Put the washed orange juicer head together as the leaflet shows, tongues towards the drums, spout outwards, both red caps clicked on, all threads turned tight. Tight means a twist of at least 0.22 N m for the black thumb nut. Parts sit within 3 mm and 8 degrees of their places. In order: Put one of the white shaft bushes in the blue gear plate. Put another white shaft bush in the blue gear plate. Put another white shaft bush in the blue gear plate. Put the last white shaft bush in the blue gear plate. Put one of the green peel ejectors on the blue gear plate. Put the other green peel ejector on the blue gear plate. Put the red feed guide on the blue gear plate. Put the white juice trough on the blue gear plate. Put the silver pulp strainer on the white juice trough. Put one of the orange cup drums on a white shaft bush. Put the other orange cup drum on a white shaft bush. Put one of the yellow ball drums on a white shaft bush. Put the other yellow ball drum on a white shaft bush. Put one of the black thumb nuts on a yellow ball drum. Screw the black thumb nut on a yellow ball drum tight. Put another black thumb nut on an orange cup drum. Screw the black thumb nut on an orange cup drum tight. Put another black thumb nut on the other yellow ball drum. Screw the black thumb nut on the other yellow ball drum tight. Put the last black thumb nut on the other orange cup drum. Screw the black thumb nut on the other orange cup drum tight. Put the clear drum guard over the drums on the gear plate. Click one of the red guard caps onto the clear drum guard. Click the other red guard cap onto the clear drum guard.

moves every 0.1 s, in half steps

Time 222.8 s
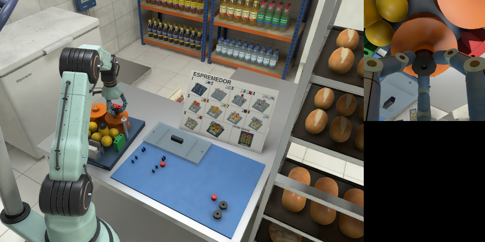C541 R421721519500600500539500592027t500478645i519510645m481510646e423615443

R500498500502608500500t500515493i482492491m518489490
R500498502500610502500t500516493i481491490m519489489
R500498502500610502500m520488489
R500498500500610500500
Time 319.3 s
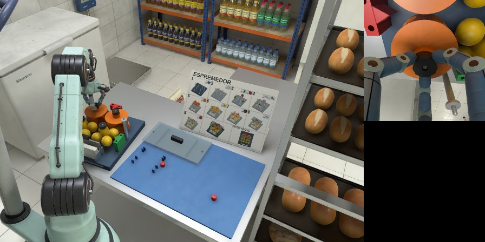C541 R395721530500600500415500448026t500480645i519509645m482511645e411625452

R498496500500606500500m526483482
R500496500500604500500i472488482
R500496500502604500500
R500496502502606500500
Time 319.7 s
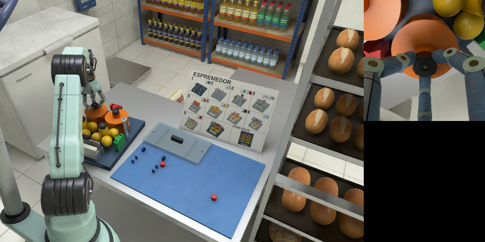C541 R395721530500600500403500526026t500480645i519509645m482511645e411625451

R500496502500604500500
R500496502500606500500i471489483m525482483
R500496502502606500500
R500496502502606500500
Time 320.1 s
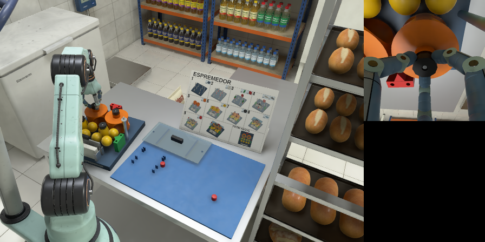C541 R394721530500600500451501587026t500480645i519509645m482511645e411625451

R500496502500604500500
R502496502500602500500
R502496502502596500500i471490483m526482482
R502496502502588500500
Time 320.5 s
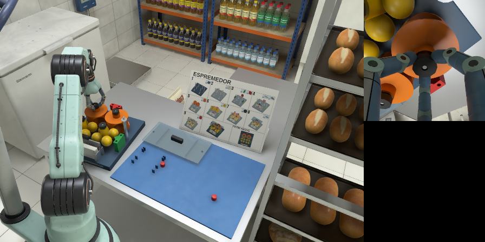C541 R394721530500600500525500597026t500480645i519507645m483512645e411625452

R502496502500578500500i470493483m524480482
R502496502500564500500
R502496502502540500500i468495482m523479482
R502496502502514500500i468498483m522476482
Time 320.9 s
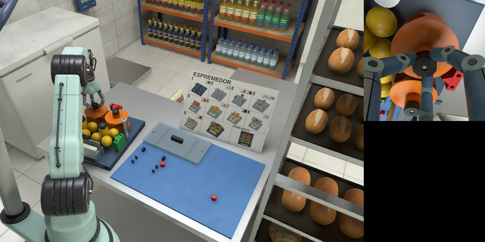C541 R394721530500600500565500576025t500480645i520505645m484514645e411625452

hold
Ri467499482m521474481
R502496500500506500500
R502496500500538500500i467500483m521474481
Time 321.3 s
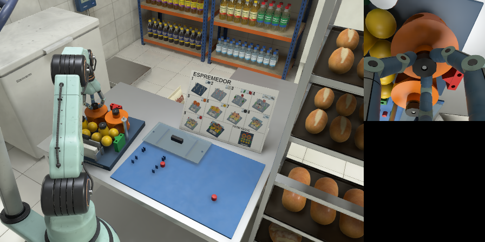C541 R394721530500600500567500574025t500480645i520505645m484513645e411625452

R502496500500566500500
R502496500500550500500
Rt501520489i466502482m520473481
hold
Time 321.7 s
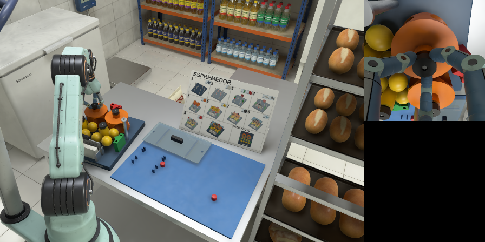C541 R394721530500600499587500550025t500480645i520505645m484514645e411625452

Rt501520489i466503482m519471481
Rt501515493i473500487m518479486
Rt500505498i492499497m506493497
Rt500499500i501501500m499500500
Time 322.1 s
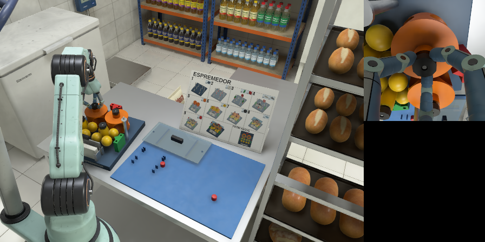C541 R394721530500600499587500550027t500479646i521505645m484515646e411625452

Rt500497500i502502500m497501500
Rt500496500i503504500m496502500
Ri502503500m497501500
hold
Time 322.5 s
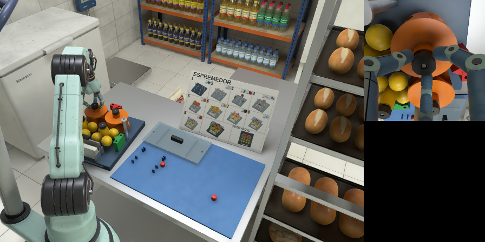C541 R395721530500600499587500549035t500475646i524508645m480516646e411625452

Rt500498500i501503500m497500500
R500496500t500498501i501504501m497499501
R502478500500498500500t500498501i501505501m496499501
R506458499500496500500t500498500
R524452492500490500500t500499500i500503501
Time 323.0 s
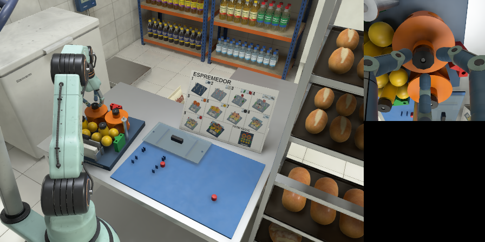C541 R395716530500600500586500550040t500472646i525513646m476515647e411623450

R545458485500486500500t500497500i502502500m497500500
R571468478500484500500
R590480473500484500500i501501500
R598492470500486500500
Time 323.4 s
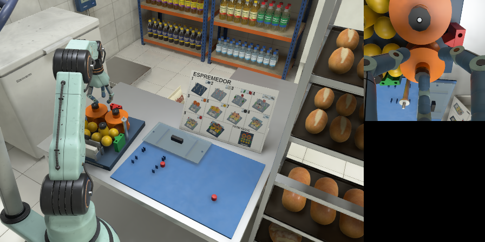C541 R410709525500600500580500560045t500469646i526515646m473515647e418616444

R598500470498488500500
R601504469498488498500
R598508470500490498500
R600512471500490500500
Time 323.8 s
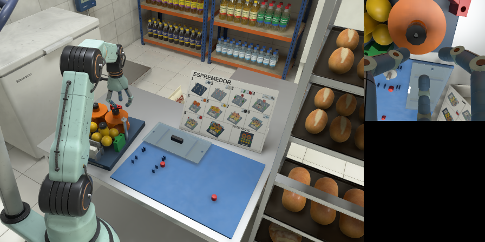C541 R431710519500600500574500567045t500469646i526515646m473515647e427612439

R598516470498490500500
R598520470498490498500
R596522470500490498500
R598524470500490500500
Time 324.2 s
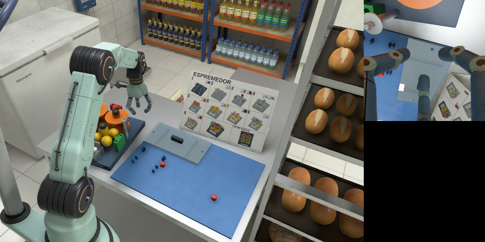C541 R453714512500600500569500572045t500469646i526515646m473515647e436612437

R598526470500488500500
R594532472500488498500
R594536472500490498500
R592540473500488498500
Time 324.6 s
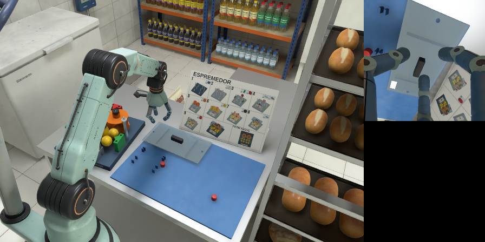C541 R474721506499600500562500578045t500469646i526515646m473515647e445615437

R588544474500486498500
R577550477500486500500
R560550482500488500500
R539546488500488498500
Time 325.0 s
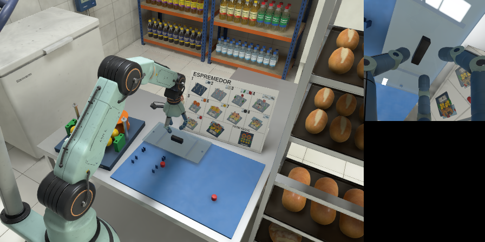C541 R491731501499600500554501584045t500469646i526515646m473515647e454621438

R521538494500490498500
R507522497
hold
hold
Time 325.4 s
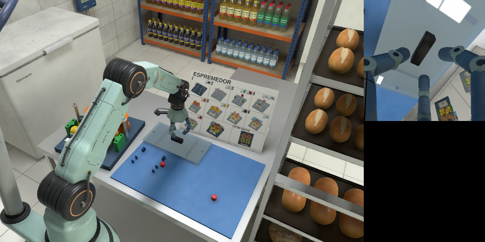C541 R494737500499600500550500586045t500469646i526515646m473515647e456624440

hold
R500522500
R500544500t500504500i496498500m504498500
R500548502t500505499i493496498m508496498
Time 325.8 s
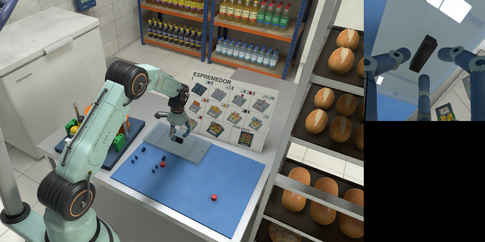C541 R494743500499600500550500586041t500471646i525514646m475514647e457626441

R500538502t500504500i497498500m504498500
R500520500t500508497i490495496m510494496
Rt500499501i501501501m500500501
Rt500498501m498502501
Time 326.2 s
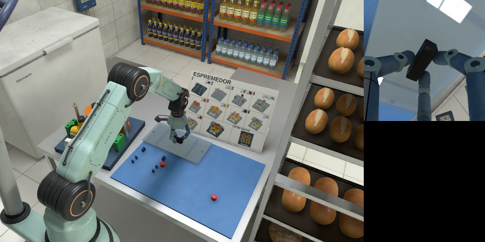C541 R494746500500600500550500586030t500476646i519511645m481511646e458629443

Rt500501502i500500502m501499502
R500500500
Rt500505500i496498500m504497500
Rt500506500i496497500m504498500
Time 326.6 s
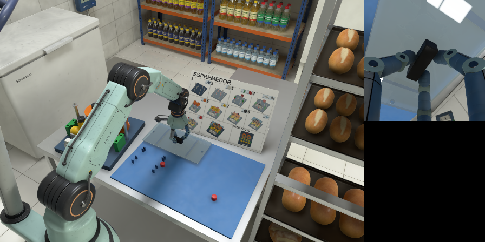C541 R494746500500600500550500586027t500478647i518511646m482510647e458629443

Rt500505498i494496498m507496497
Rt500514493i484490491m518489490
Rt500521488i476485483m525484482
Rt500519490i483488488m518486487
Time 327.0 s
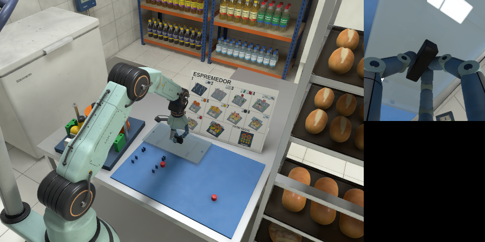C541 R494747500499600500550500586012t500480646i507509642m494509642e458629443

Rt500517491i492489493m508488493
Ri495489495m505487495
Ri495488495
R500494500t500522488i492486492m508484491
R500472500t500525486i489484490m511482489
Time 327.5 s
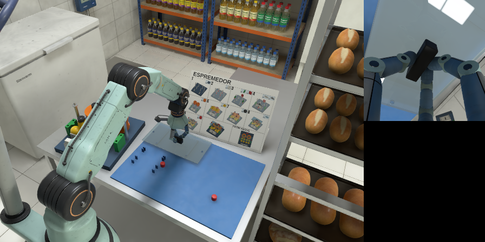C541 R494746500499600500550500586012t500480646i507508642m493508643e458629443

R500446500t500526485i489483489m511482488
R496418499t500525486
R490400500500498500500t500524486
R479390504i490483490m510481489
